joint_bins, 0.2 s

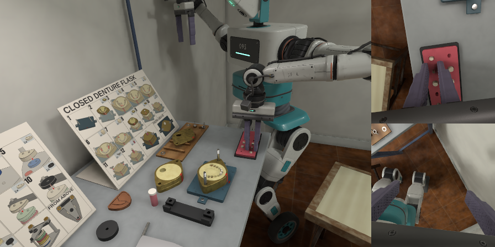R joints 158 48 -114 106 -41 106 -124, 310 -230 336, 0 0 -100, 0 -100 0, 128. L joints 119 75 -123 132 92 -81 98, 330 305 26, 0 0 -100, 69 -73 0, 17. Torso joints 319. Base. Camera 786 852 497, -32 -83 -46, -91 41 -9

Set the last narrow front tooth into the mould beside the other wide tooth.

128 128 128 128 128 128 128 255 128 128 128 128 128 128 128 1 128 128 128 128
